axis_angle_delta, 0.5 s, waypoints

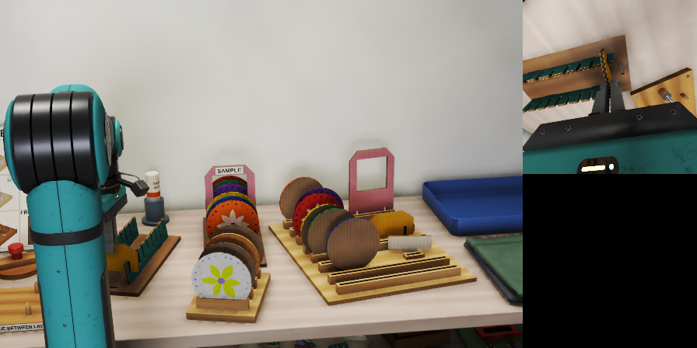R 606 31 85, 0 -1 -100, -97 26 0, 5. Camera -861 -190 716, 95 -6 -32, -7 -100 -3

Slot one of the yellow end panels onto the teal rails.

position: -0.1 -0.3 -1.0; rotation: 0.89 -0.10 0.44 0.4; gripper: 0.0
